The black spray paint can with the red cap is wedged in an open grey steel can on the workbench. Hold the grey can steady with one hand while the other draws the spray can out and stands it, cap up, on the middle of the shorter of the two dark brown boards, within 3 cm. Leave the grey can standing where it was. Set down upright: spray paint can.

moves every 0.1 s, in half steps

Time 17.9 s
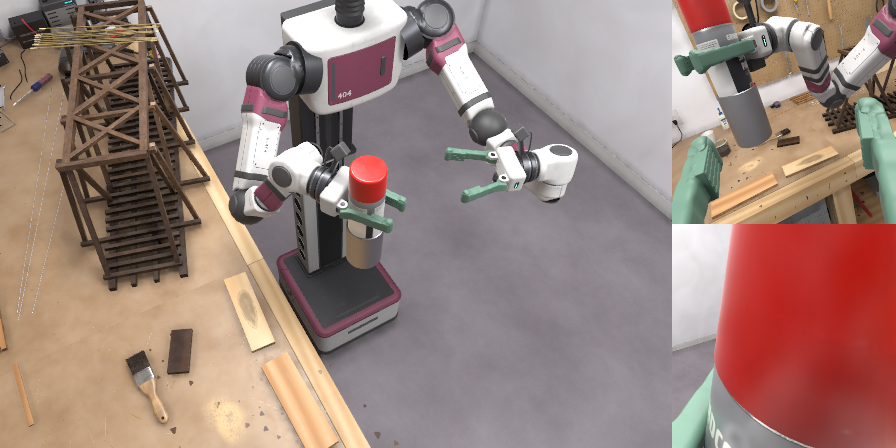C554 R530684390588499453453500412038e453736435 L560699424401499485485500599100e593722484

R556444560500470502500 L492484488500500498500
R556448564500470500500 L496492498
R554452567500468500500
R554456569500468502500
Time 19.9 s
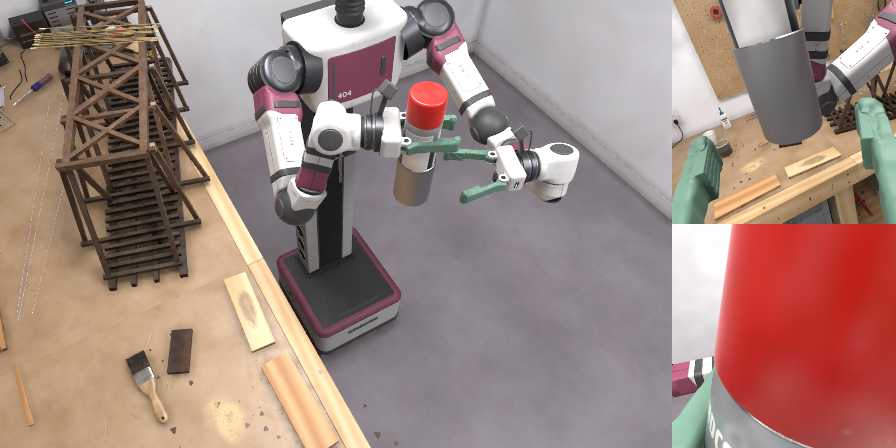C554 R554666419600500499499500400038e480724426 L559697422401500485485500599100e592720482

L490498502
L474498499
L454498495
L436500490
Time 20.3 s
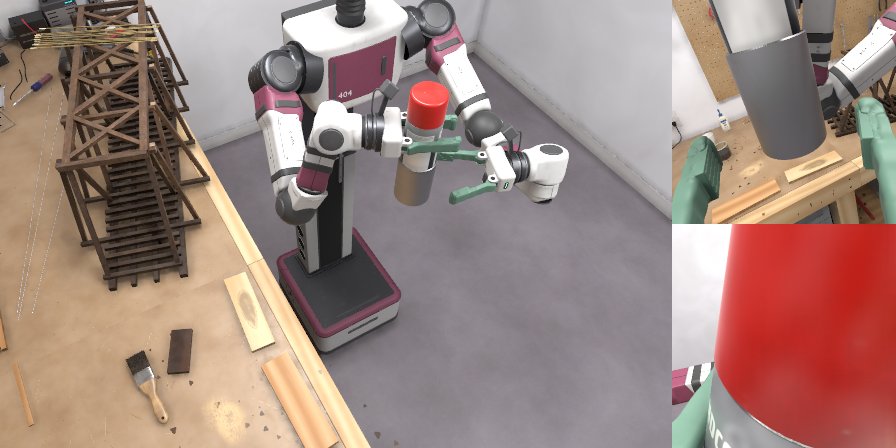C554 R555666419600500499499500400038e480724426 L551697421401500485485500599100e589721481

L426500488
L424498490
L426498490
L432498490
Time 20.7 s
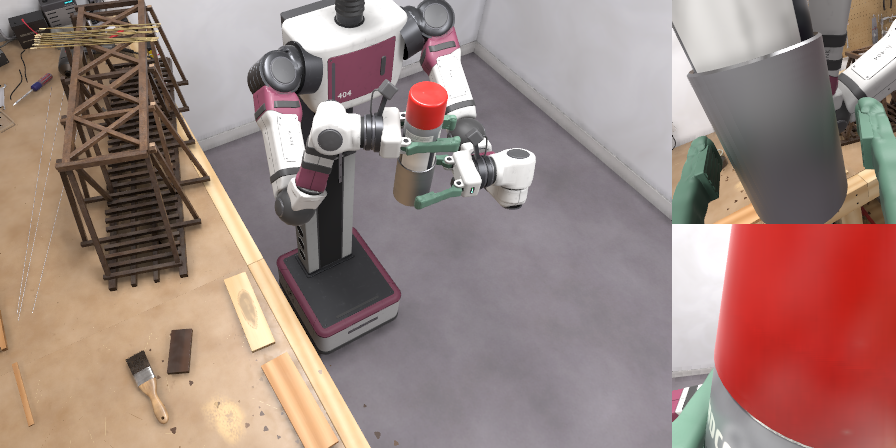C554 R554666419600500499499500400038e480724426 L534697418401500485485500599100e579724479

R500498504 L442498494
L454498497500500500460
L470500497500500500460
L484500500500500500460
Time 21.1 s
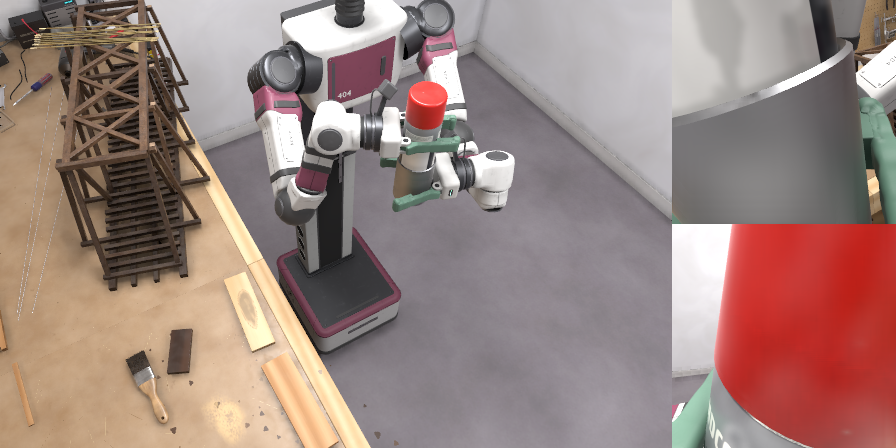C554 R554666419600500499499500400038e480724426 L525697417401500485485500599100e573725477

hold
hold
L500498502500500500460
L500498502500500500460
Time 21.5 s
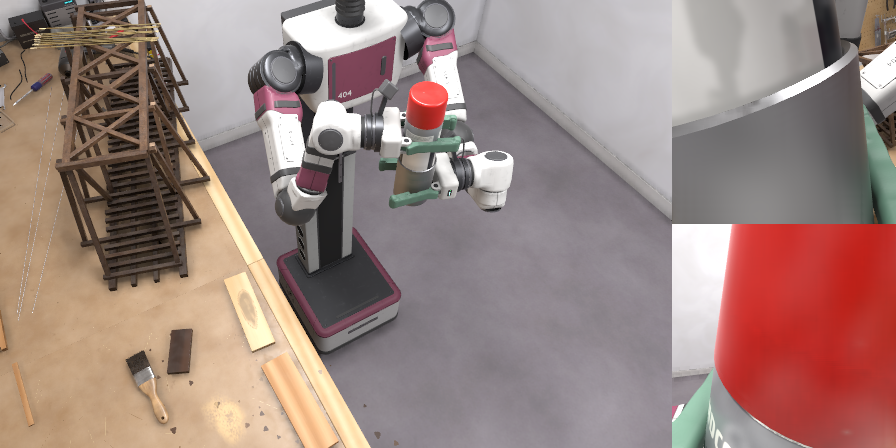C554 R555666419600500499499500400038e480724426 L525697417401500485485500599082e572725477

L500500502500500500460
L500500502500500500460
L500500502500500500490
L500498502500500500490
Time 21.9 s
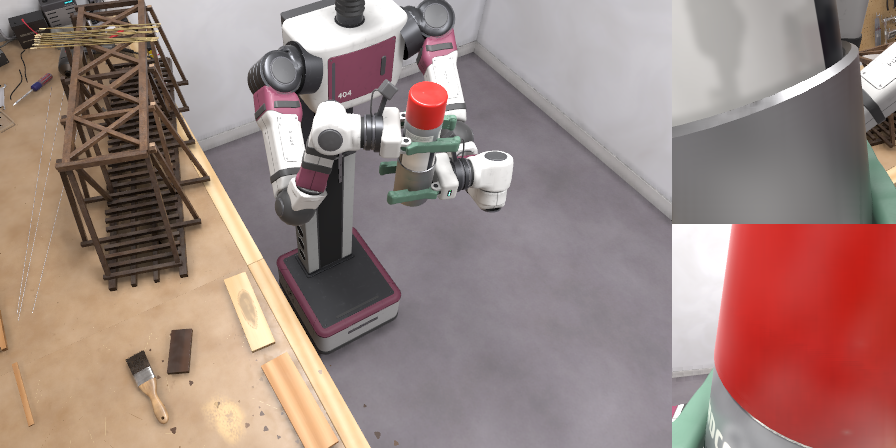C554 R554666419600500499499500400038e480725426 L525697417401500485485500599060e572725477

L500498502500500500490
L500498502500500500490
R500492504 L498500502500500500490
R498488504
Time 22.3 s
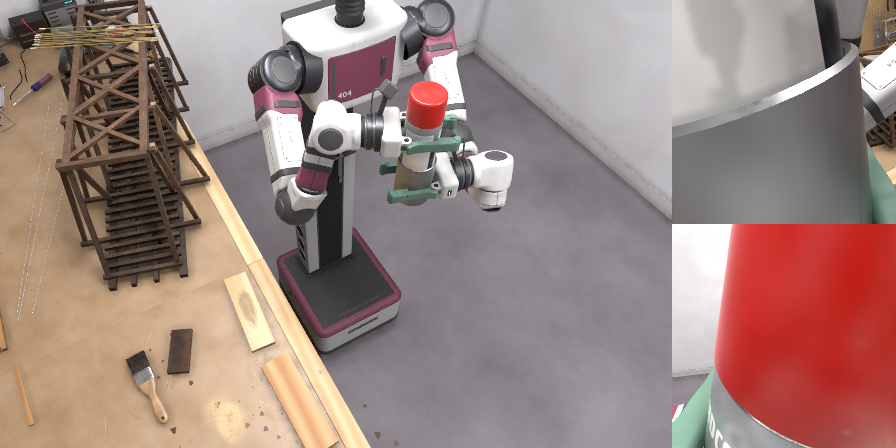C554 R554665419600500499499500400038e480724426 L525696417401500485485500599058e572725477

R498484504
R500484504 L500504502
R502482502
R502480502
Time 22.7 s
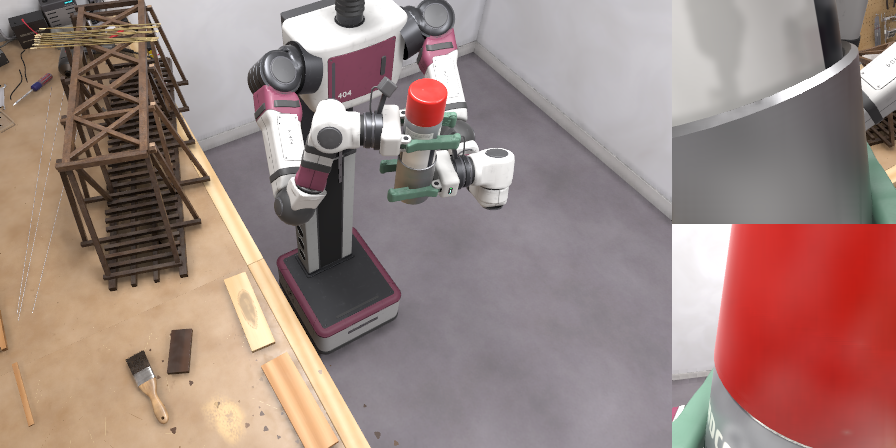C554 R554664419600499498498500400038e480723425 L525695417401501485485500599058e573724477

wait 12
R502486504
hold
hold
hold
hold
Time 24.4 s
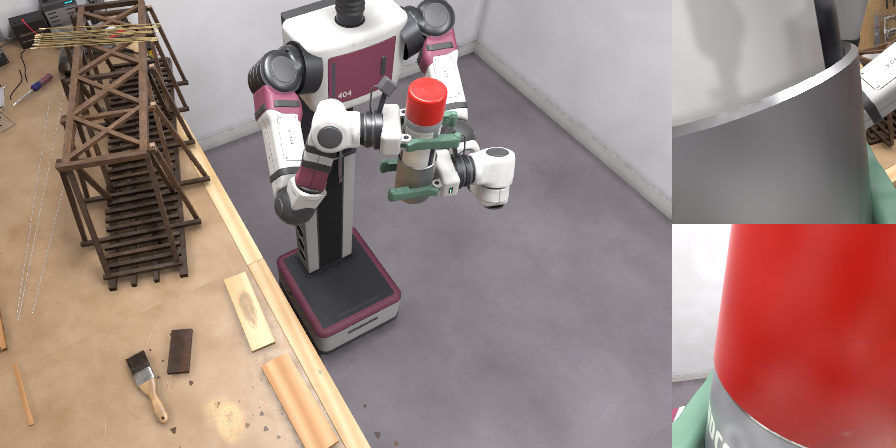C554 R554663419600498498498501400037e480723425 L526695417401502485485500599058e573724476

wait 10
R500486504
hold
hold
R502488504
hold
hold
hold
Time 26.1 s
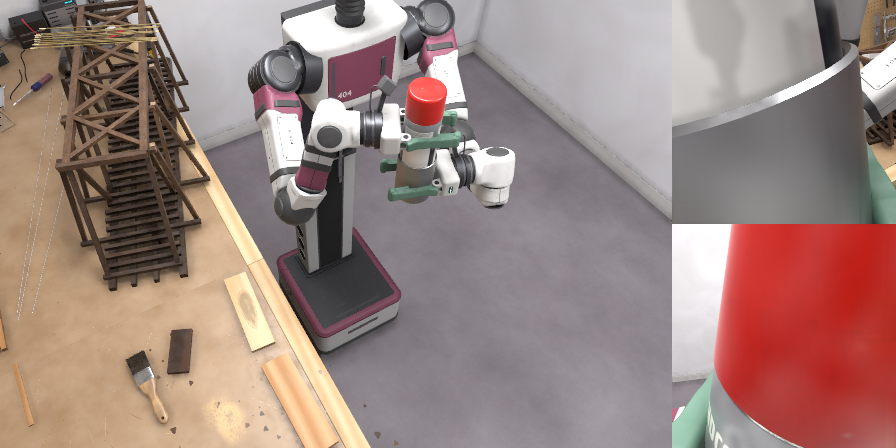C554 R554663419600498498498500400037e480723425 L525695417401502485485500599058e573724476

hold
hold
hold
hold
hold
R502486504
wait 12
R502488504500500508490
hold
L498516502
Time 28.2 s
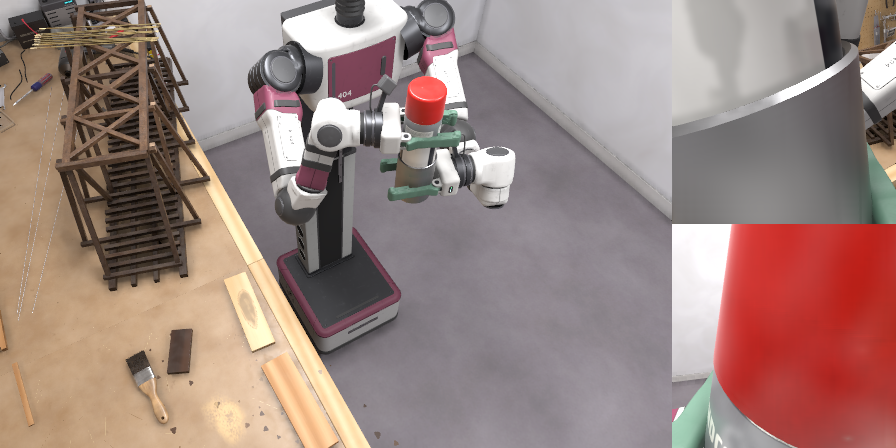C554 R554663419600498498498500400036e480723425 L525694417401502485485500599058e573723476

hold
hold
hold
hold
hold
hold
hold
hold
hold
hold
hold
R502486504
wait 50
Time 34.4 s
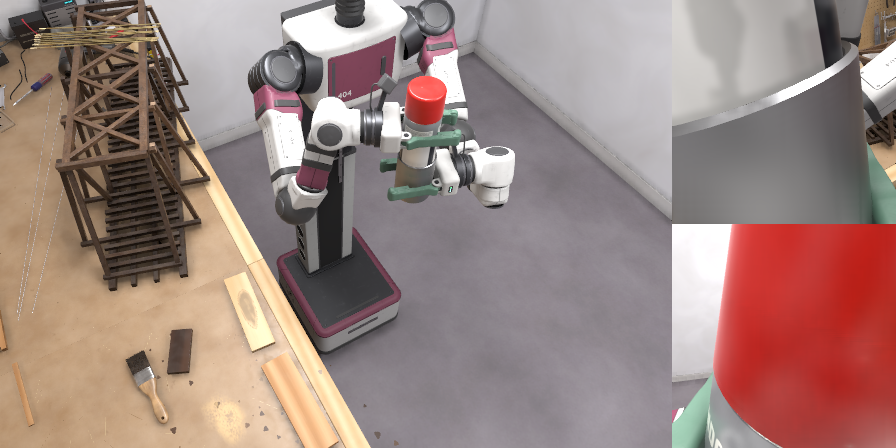C554 R554662419600498498498500400034e480723425 L525694417401502485485500599058e573724476

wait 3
R500488502500498506490
hold
hold
R502490504
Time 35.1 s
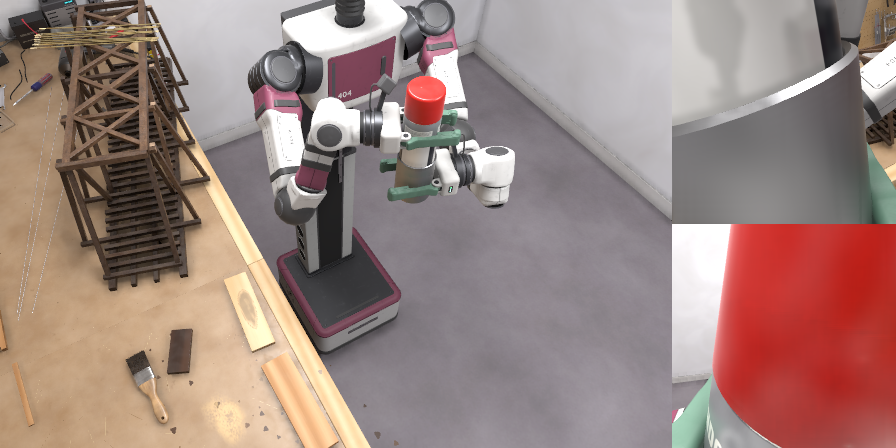C554 R554662419600498498498500400034e480723425 L525695417401502485485500599058e573723476

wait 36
R502488504
hold
hold
hold
hold
hold
hold
hold
hold
hold
hold
hold
hold
hold
hold
R500488504
hold
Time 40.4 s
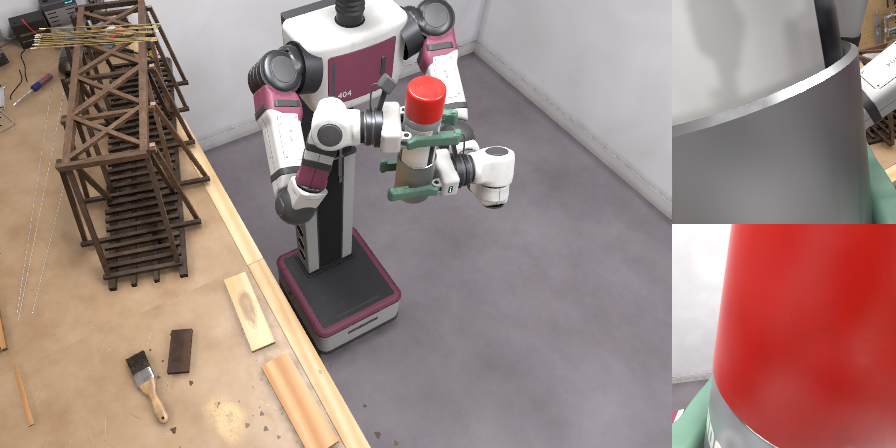C554 R554662419600497498498500400033e480723425 L525694417401502485485500599058e573724476

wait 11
R502488502
hold
hold
hold
hold
hold
hold
hold
hold
hold
hold
R502488504
hold
hold
hold
R500488504
hold
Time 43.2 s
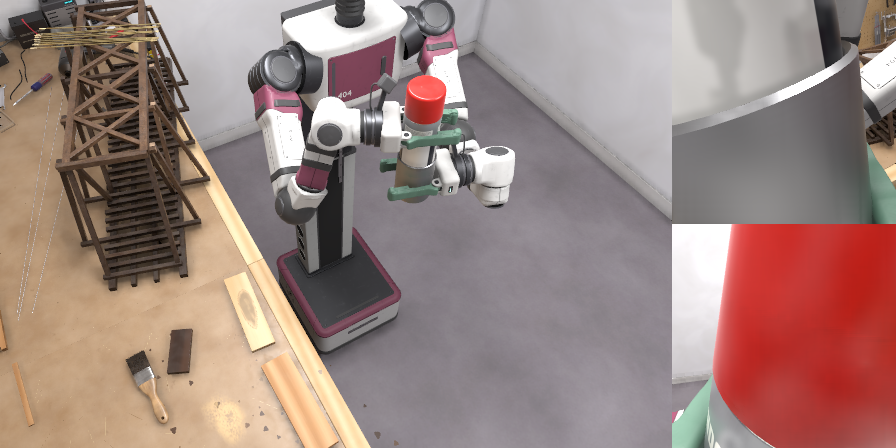C554 R554662419600497498498501400033e480722424 L525694417401502485485500599058e573723476

hold
hold
hold
R502488504
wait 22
R502488504500498508490
hold
hold
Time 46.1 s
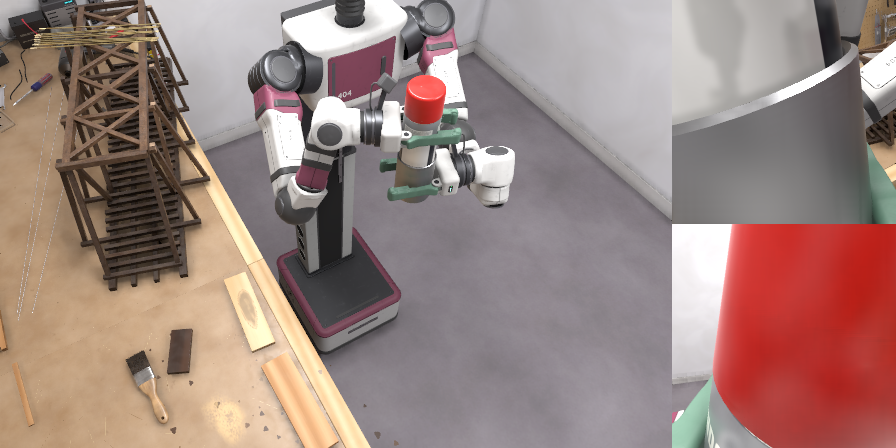C554 R554661419600497498498501400032e480722424 L525694417401502484484500599058e573723476

hold
hold
hold
hold
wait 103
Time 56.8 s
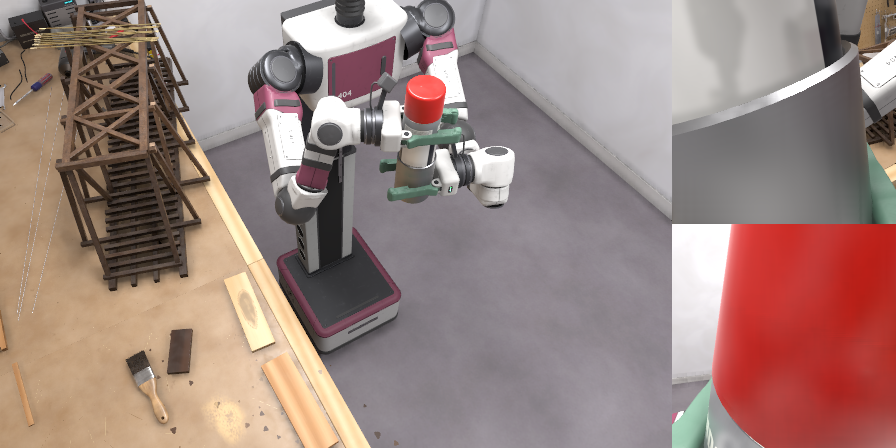C554 R554661419600497498498500400031e480722424 L525695417401502484484500599058e573724476

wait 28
R500490502
hold
hold
hold
hold
hold
hold
hold
hold
hold
hold
hold
hold
hold
R500490504
hold
hold
hold
hold
hold
hold
hold
hold
R502488504
R502488504498500508490
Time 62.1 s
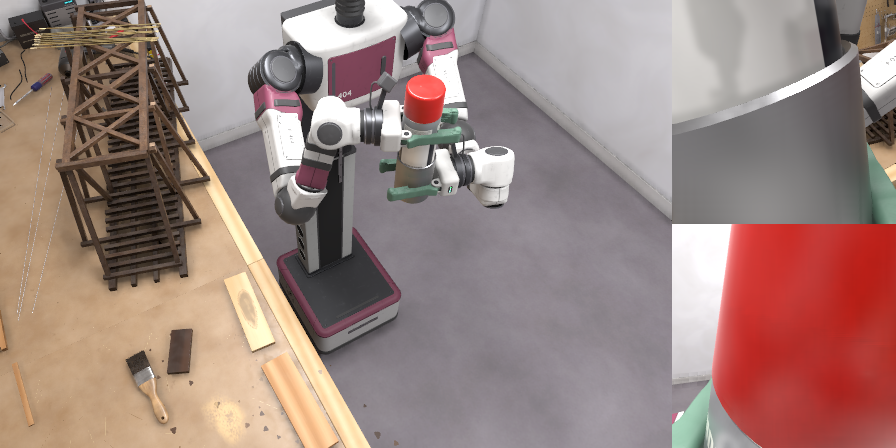C554 R554661419600497498498501400030e480722424 L525695417401502484484500599058e573724476

hold
hold
R500490502500498508500
hold
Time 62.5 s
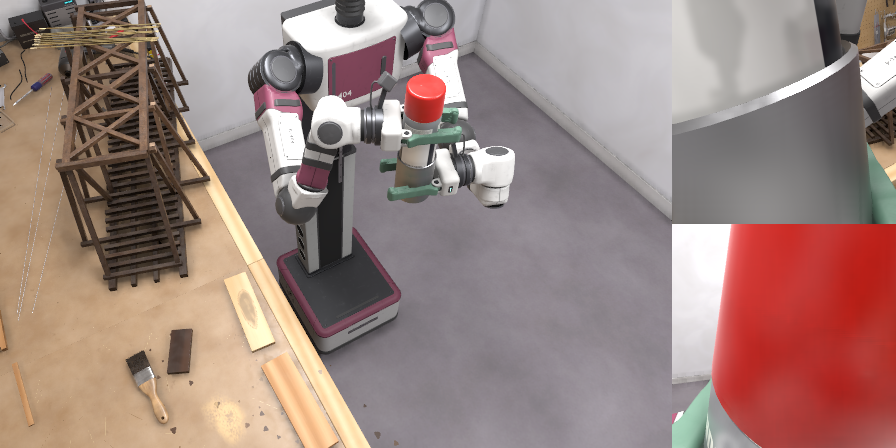C554 R554661419600497498498500400030e480722424 L525694417401502485485500599058e573723476

hold
hold
hold
hold
hold
hold
hold
hold
hold
hold
R502488504
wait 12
R500488504
hold
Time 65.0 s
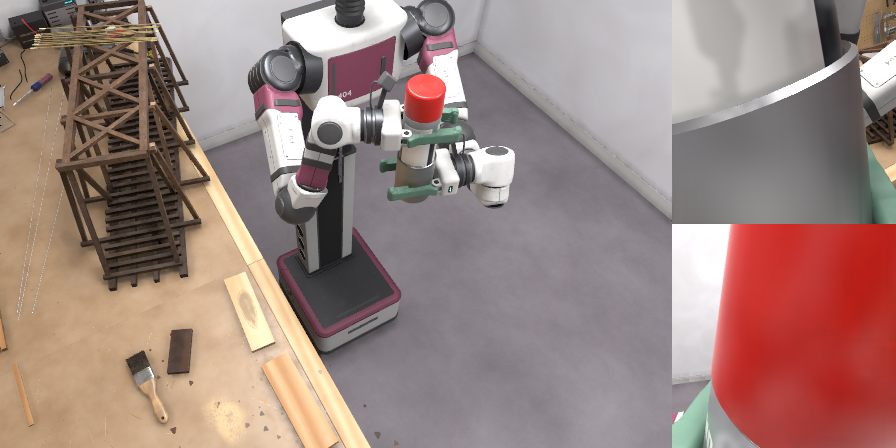C554 R554661419600497498498500400030e480721424 L525694417401503485485500599058e573723476

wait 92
R500488502
hold
hold
hold
hold
hold
hold
hold
hold
hold
hold
R502488504
hold
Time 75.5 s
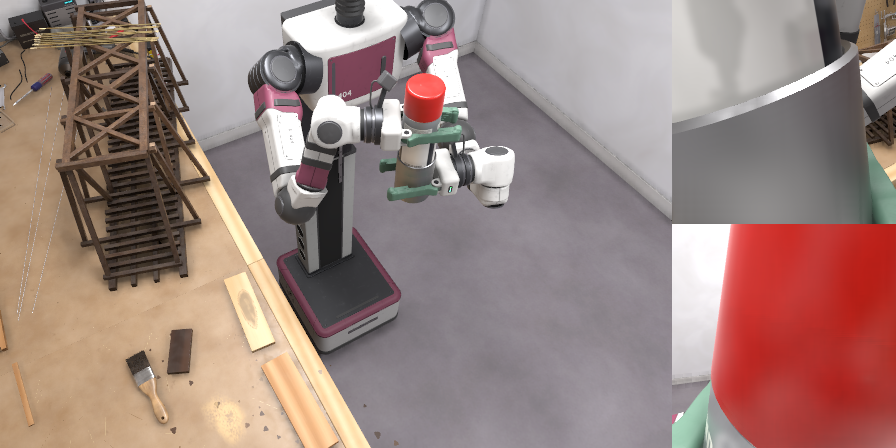C554 R554660419600497498498501400029e480721424 L525694417401503485485500599058e573723476

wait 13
R500488504
hold
hold
hold
hold
hold
hold
hold
hold
hold
hold
R502488504
hold
hold
hold
hold
hold
hold
hold
hold
hold
R500486504
hold
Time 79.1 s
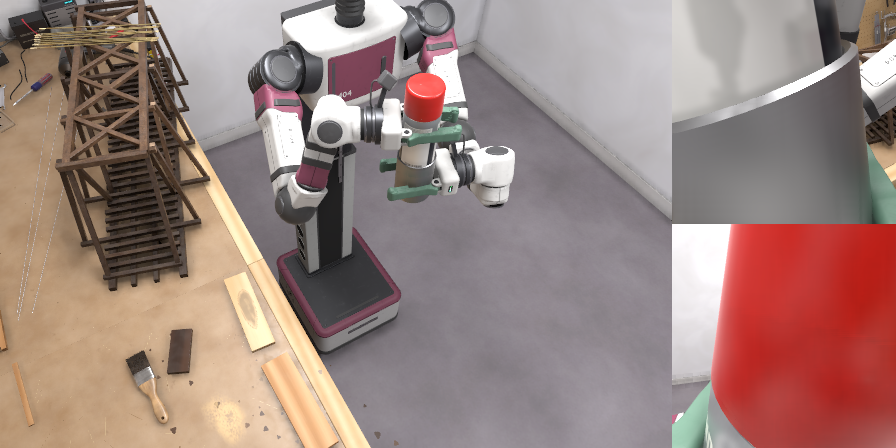C554 R554660419600497498498501400029e480721424 L525694417401503485485500599058e573723476

hold
hold
hold
hold
hold
hold
hold
hold
hold
hold
hold
hold
hold
hold
hold
hold
hold
hold
hold
R502486504
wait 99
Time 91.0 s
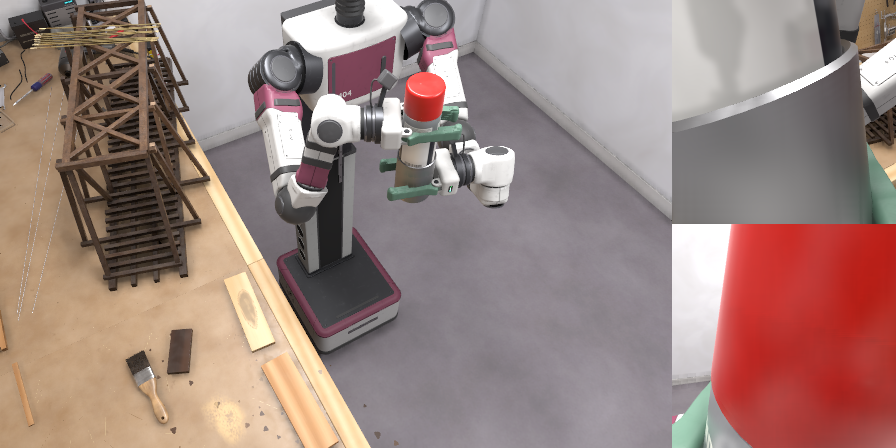C554 R554660419600497498498501400028e480721424 L525694417401503485485500599058e573723476

hold
hold
hold
hold
R500488504500498510490
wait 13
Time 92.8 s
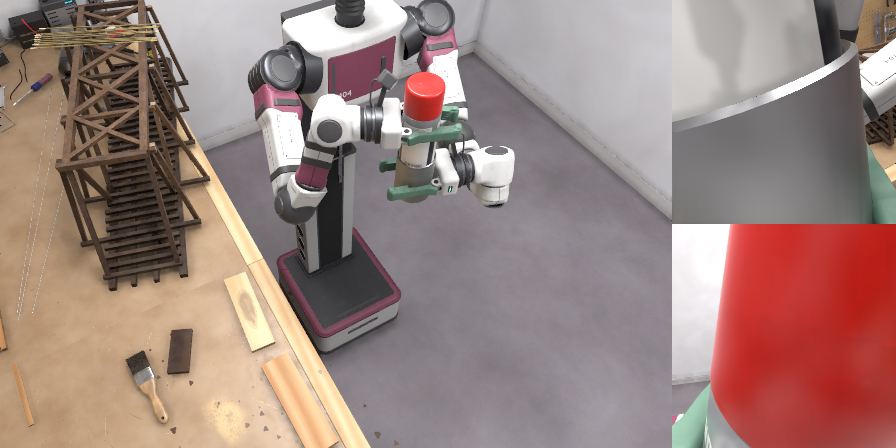C554 R554659419600497498498501400028e480720423 L525694417401502485485500599058e573723476

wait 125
R500488504
hold
hold
hold
hold
hold
hold
hold
hold
hold
R502488504
hold
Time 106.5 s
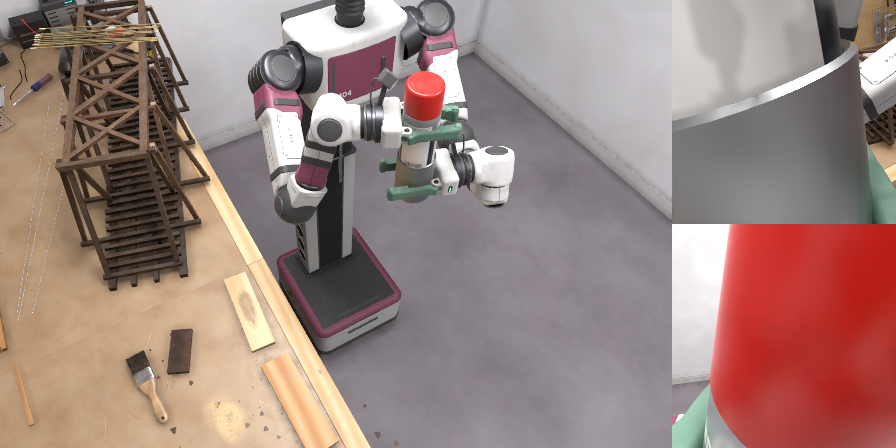C554 R554659419600497498498501400027e480720423 L525694417401502484484500599058e573723476

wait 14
R500488504
hold
hold
hold
hold
hold
hold
hold
hold
hold
hold
R502488504
hold
hold
R500488504
hold
hold
hold
hold
R502488504
hold
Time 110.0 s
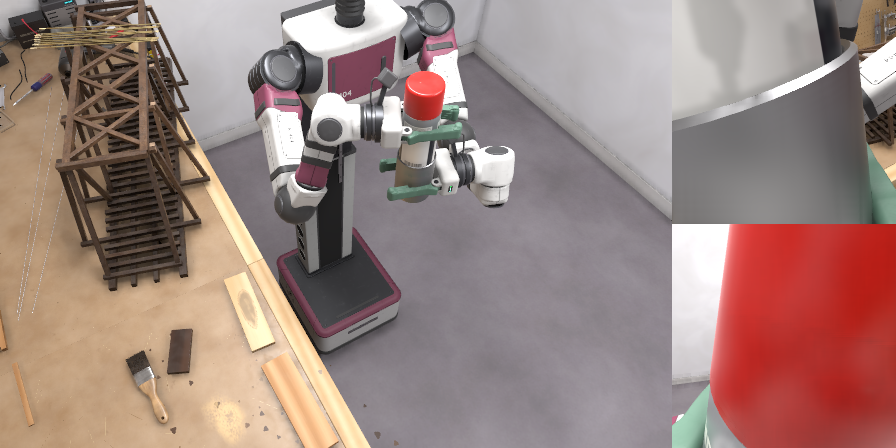C554 R554659419600497498498501400027e480720423 L525694417401503485484500599057e573723476

hold
hold
R500486504
hold
hold
hold
R502488504
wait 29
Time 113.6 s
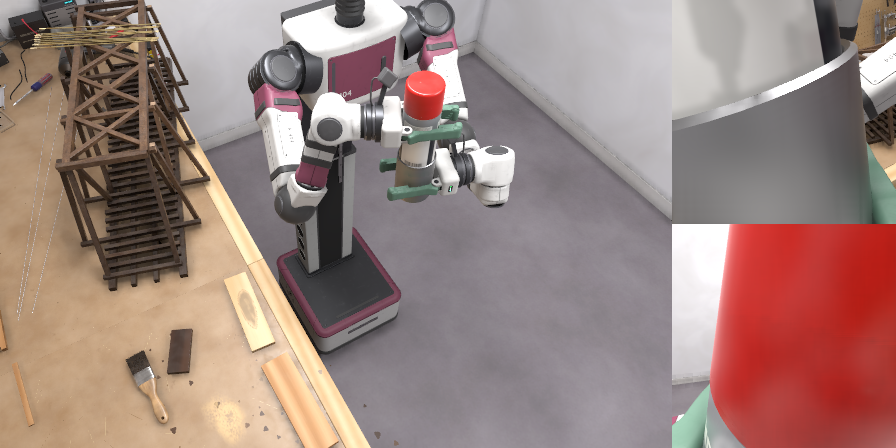C554 R554659419600497498498501400027e480720423 L525694417401503485485500599057e573723476

hold
hold
hold
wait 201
R500488504
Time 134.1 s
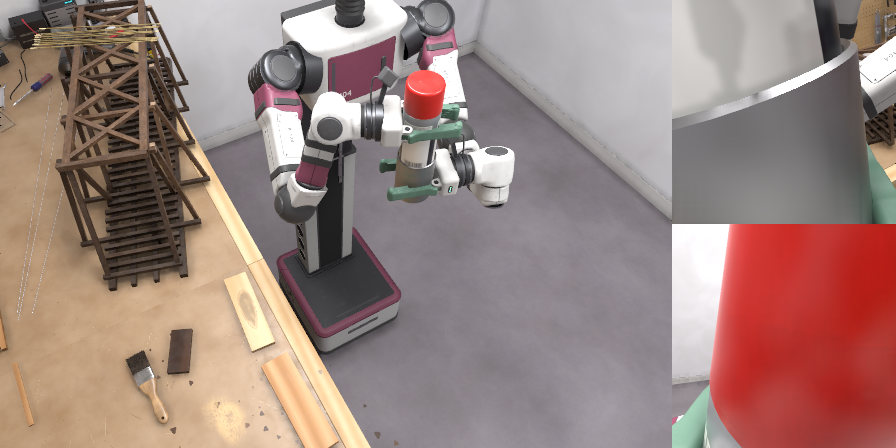C554 R554658419600498498498501400027e480719423 L525695417401502484484500599057e573724476

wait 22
R500488504
hold
hold
hold
hold
hold
hold
hold
R502488502
hold
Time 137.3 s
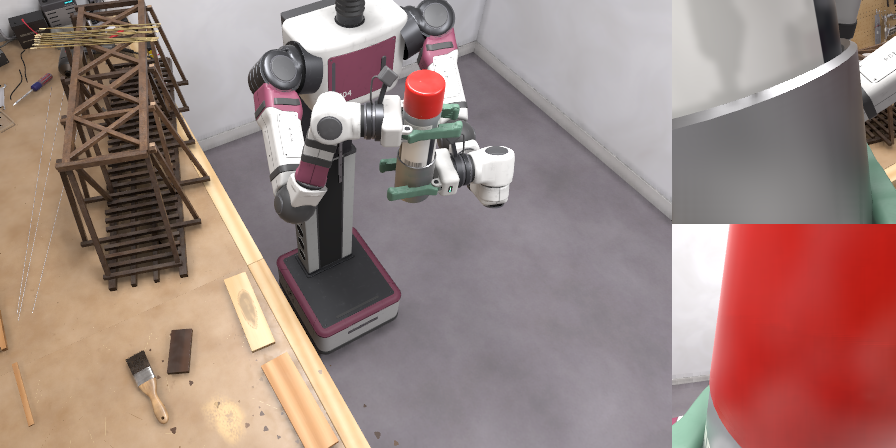C554 R554658419600497498498501400027e480719423 L525694417401503485485500599057e573723476

hold
hold
hold
R500488504
hold
hold
hold
hold
hold
hold
hold
hold
hold
hold
hold
hold
hold
hold
hold
hold
R502488504
hold
hold
hold
R500488504
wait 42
R502488504498498508490
hold
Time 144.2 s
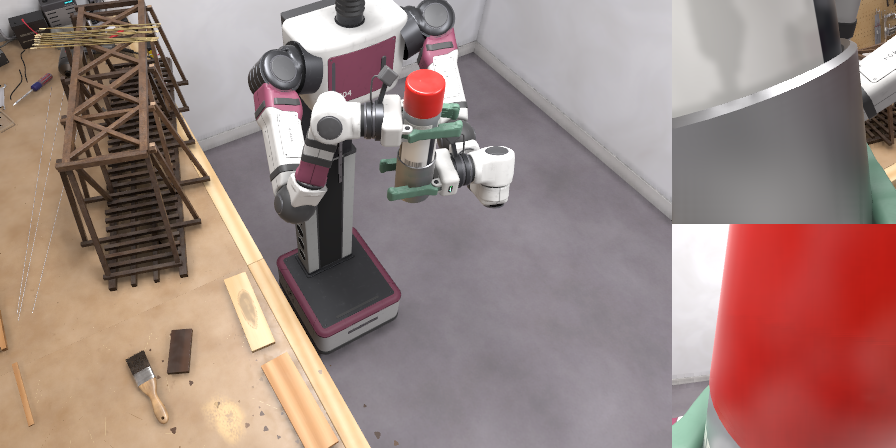C554 R554658419600497498498501400026e480719423 L525694417401503485485500599057e573723476

hold
hold
R500488504
hold
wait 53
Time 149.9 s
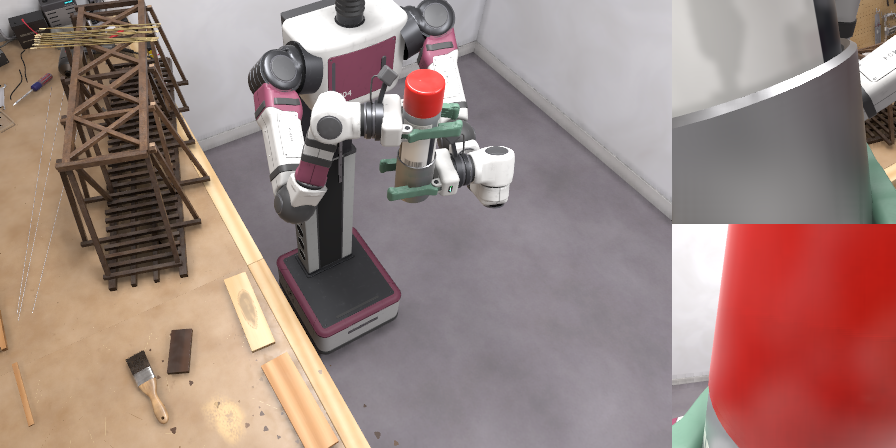C554 R554658419600497498498500400025e480719423 L525694417401503484484500599057e573723476

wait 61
R502488504
hold
hold
hold
R500488504
hold
hold
hold
hold
hold
hold
hold
hold
hold
hold
hold
hold
hold
hold
hold
hold
hold
hold
hold
hold
hold
R500486504
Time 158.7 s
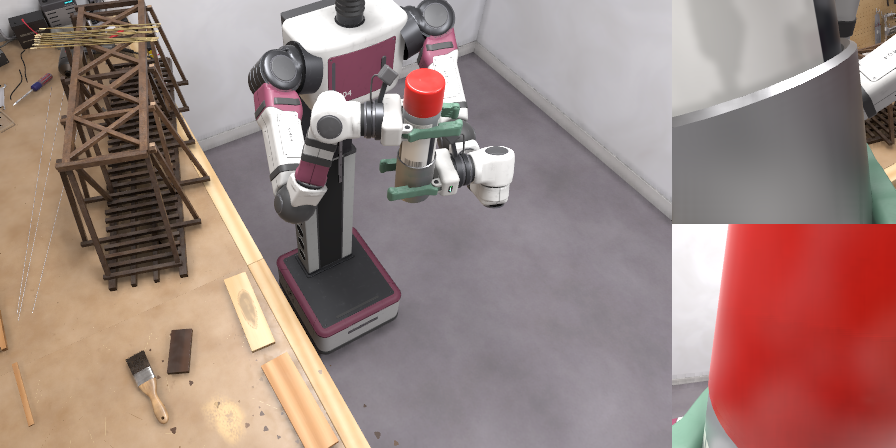C554 R554657419600497498498500400025e480718422 L525694417401503484484500599057e573723476

hold
R502488504
hold
hold
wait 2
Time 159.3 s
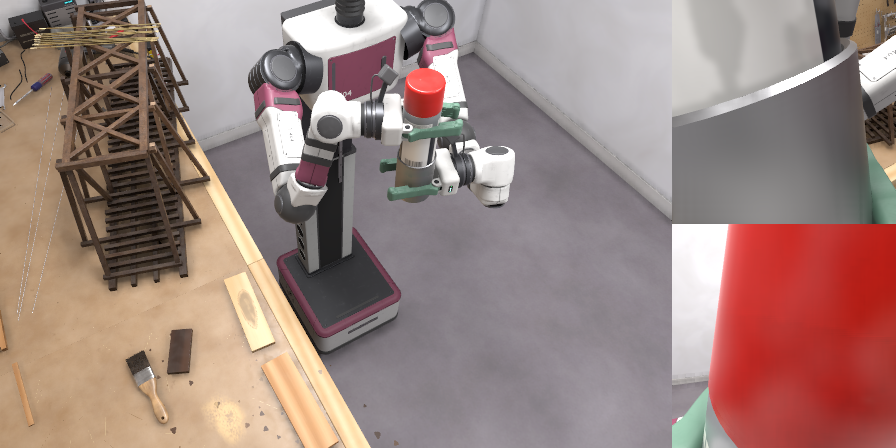C554 R554657419600497498498500400025e480718422 L525694417401503484484500599057e573723476

hold
hold
hold
hold
hold
R500486504
hold
hold
hold
R502488504
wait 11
R500486504
hold
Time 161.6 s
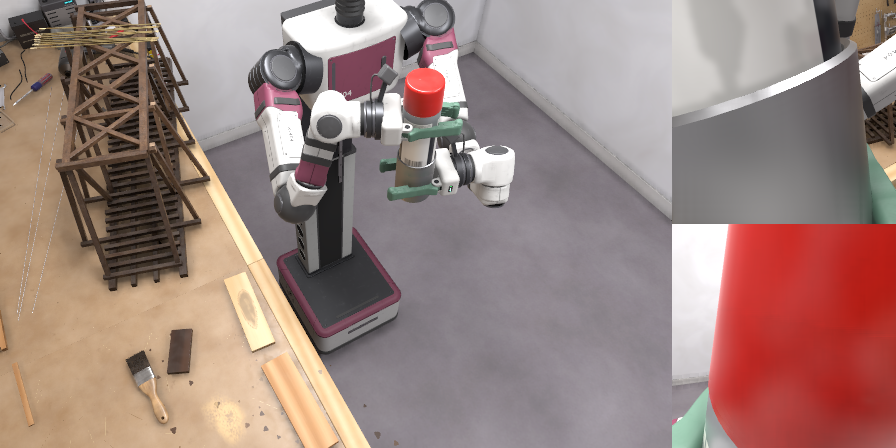C554 R554657419600497498498500400025e480718422 L525694417401503485485500599057e573723476

hold
hold
hold
hold
hold
hold
hold
hold
hold
hold
hold
hold
hold
hold
hold
hold
hold
hold
hold
hold
hold
hold
hold
hold
hold
hold
hold
hold
hold
hold
hold
hold
R502488504
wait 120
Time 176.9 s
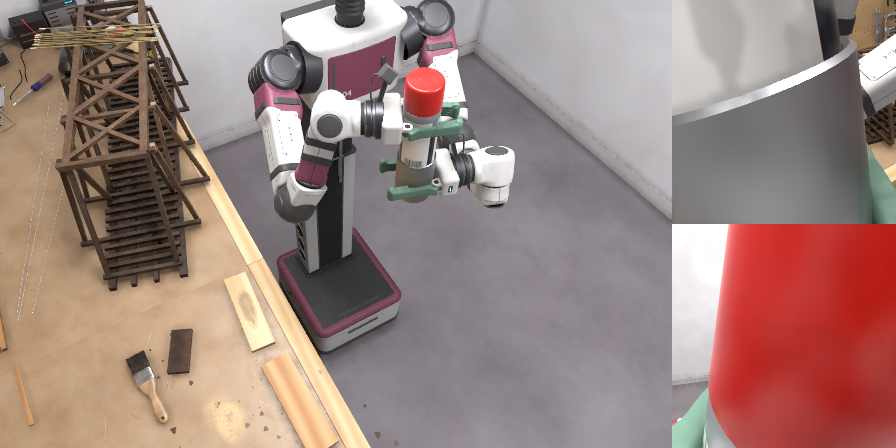C554 R554657419600497498498500400025e480718422 L525694417401502484484500599057e573723476

hold
hold
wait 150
R500488504
hold
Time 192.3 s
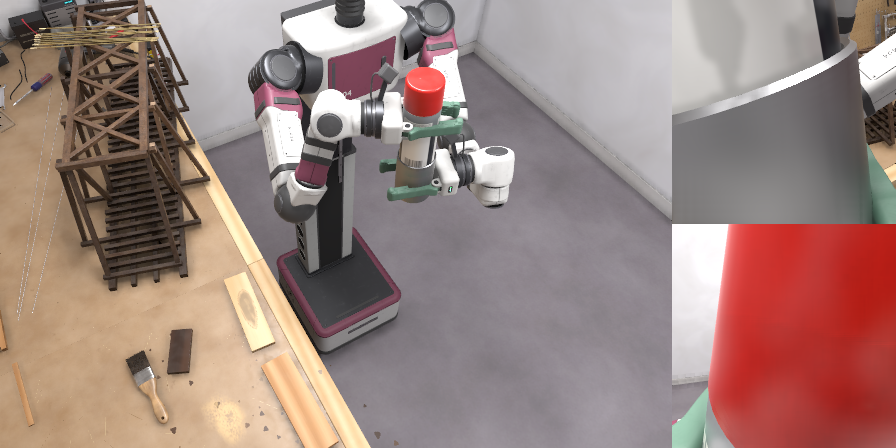C554 R554656419600497498498500400025e480717422 L525694417401502484484500599057e573724476

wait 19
R502488504
hold
hold
hold
hold
hold
hold
hold
hold
hold
hold
hold
hold
hold
R500488504
hold
hold
hold
hold
hold
hold
hold
hold
hold
L500516502500500506500
hold
hold
hold
R502488504
hold
hold
hold
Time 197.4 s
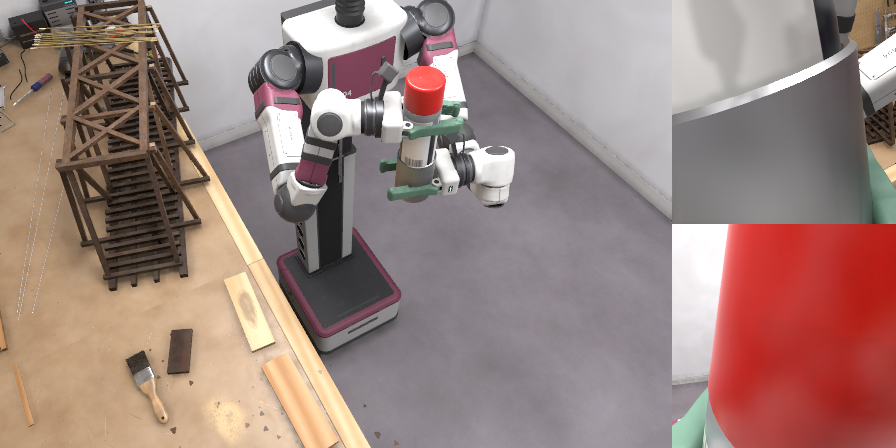C554 R554656419600497498498500400025e480717422 L525694417401502484484500599057e573723476

hold
R500488502
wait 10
R502488504
hold
L500518504
R500488504
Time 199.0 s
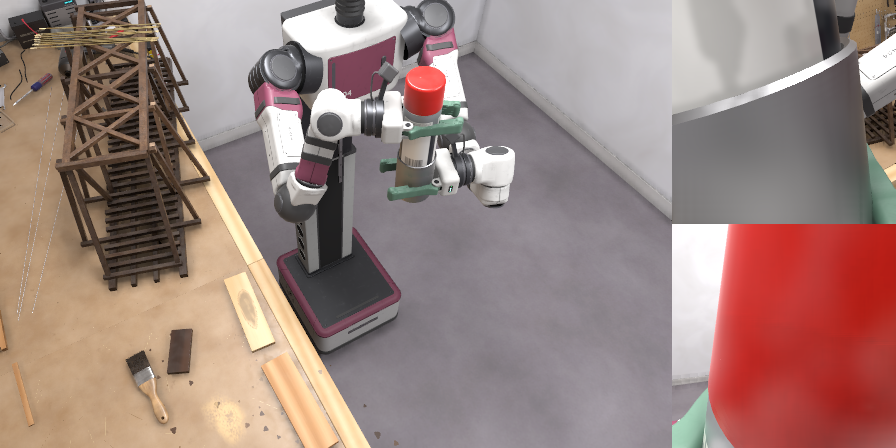C554 R554656419600497498498501400025e480717422 L525694417401503485484500599057e573723476

hold
hold
hold
hold
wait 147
